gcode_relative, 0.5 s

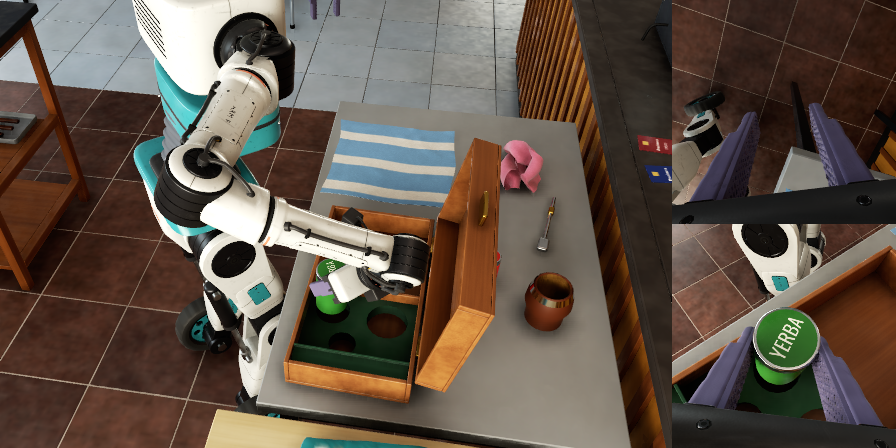R 56 -453 107, -8 65 -76, 99 12 0, 54. L 450 299 180, 0 0 -100, 98 -20 0, 50. Base. Camera -312 -1118 973, 35 63 -69, 87 -49 0

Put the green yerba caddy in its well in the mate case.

T1 G91 G1 X-0.3 Y-2.6 Z-7.6 A-0.4 B-0.6 C0.0 S43.9
